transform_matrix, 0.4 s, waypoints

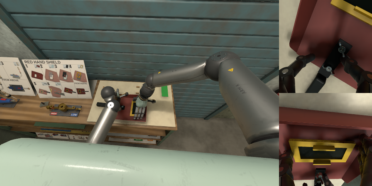R 457 49 35, -9 27 -96, -98 -18 4, 126, tips 0 -75 145, 23 72 147, 0 74 147, -23 75 147. L 479 188 47, 24 -3 -97, -90 -38 -21, 50, tips 0 39 146, 23 -102 129, 0 -28 147, -23 -102 129. Base. Head 4 57. Camera 121 6 771, 54 4 -84, 8 -100 0
right matrix: 0.158 -0.983 -0.093 0.457 -0.945 -0.178 0.274 0.049 -0.286 0.044 -0.957 0.035; gripper: 0.126; thumb: 0.000 -0.075 0.145; index: 0.023 0.072 0.147; middle: 0.000 0.074 0.147; ring: -0.023 0.075 0.147
left matrix: 0.359 -0.901 0.242 0.479 -0.925 -0.378 -0.034 0.188 0.122 -0.212 -0.970 0.047; gripper: 0.050; thumb: 0.000 0.039 0.146; index: 0.023 -0.102 0.129; middle: 0.000 -0.028 0.147; ring: -0.023 -0.102 0.129
base: 0.000 0.000 0.000
head: 0.076 1.001

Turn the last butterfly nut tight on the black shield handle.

right matrix: 0.166 -0.982 -0.091 0.453 -0.942 -0.185 0.279 0.049 -0.291 0.040 -0.956 0.026; gripper: 0.121; thumb: 0.000 -0.067 0.148; index: 0.023 0.058 0.152; middle: 0.000 0.073 0.147; ring: -0.023 0.074 0.147
left matrix: 0.360 -0.899 0.249 0.504 -0.925 -0.378 -0.029 0.167 0.121 -0.220 -0.968 0.048; gripper: 0.033; thumb: 0.000 0.022 0.143; index: 0.023 -0.102 0.130
head: 0.073 1.001
